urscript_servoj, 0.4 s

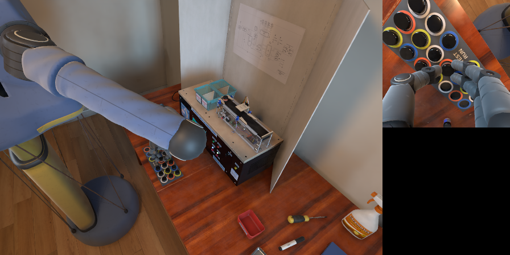R joints 64 62 -112 124 -56 -34 16, 422 -340 48, 0 0 -100, -62 78 0, 18, tips 0 -20 176, 15 20 178, -15 21 177. Torso joints 897. Base. Camera 91 -1060 1077, 43 56 -71, 80 -60 1
servoj([1.1217, 1.0736, -1.9547, 2.1565, -0.9808, -0.5960, 0.2732])
rq_move(225)
set_thumb([0.000, -0.020, 0.176])
set_index([0.015, 0.020, 0.178])
set_middle([-0.015, 0.021, 0.177])
set_torso([0.897])
set_base([0.000, 0.000, 0.0000])

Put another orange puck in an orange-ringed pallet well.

servoj([1.1063, 1.0674, -1.9553, 2.1381, -0.9603, -0.6005, 0.2557])
rq_move(249)
set_thumb([0.000, -0.015, 0.174])
set_index([0.015, 0.014, 0.176])
set_middle([-0.015, 0.015, 0.176])
set_base([0.000, 0.000, 0.0001])
